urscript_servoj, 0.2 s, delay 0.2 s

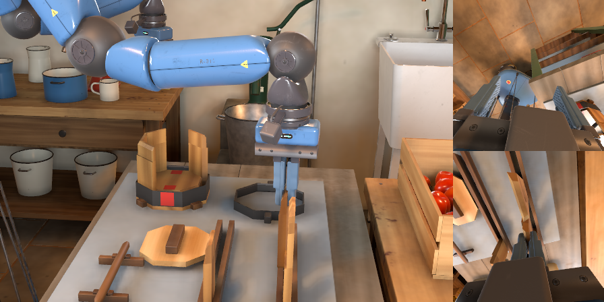R joints 47 29 68 0 -97 -97, 445 -603 175, 0 -1 -100, 77 -64 1, 8. L joints -7 20 89 0 -109 27, 545 157 203, 0 0 -100, 34 -94 0, 94. Torso joints 825. Base. Camera -122 -1425 603, 46 82 -34, 88 -48 1
servoj([0.8148, 0.5132, 1.1940, -0.0010, -1.6993, -1.6929]) # right
rq_move(234) # right
servoj([-0.1255, 0.3416, 1.5531, 0.0003, -1.8990, 0.4749]) # left
rq_move(0) # left
set_torso([0.825])
set_base([0.000, 0.000, 0.0000])

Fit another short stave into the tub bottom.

servoj([0.6985, 0.3287, 1.4933, -0.0055, -1.8255, -0.9032]) # right
rq_move(255) # right
servoj([-0.1253, 0.3421, 1.5519, 0.0006, -1.8983, 0.4747]) # left
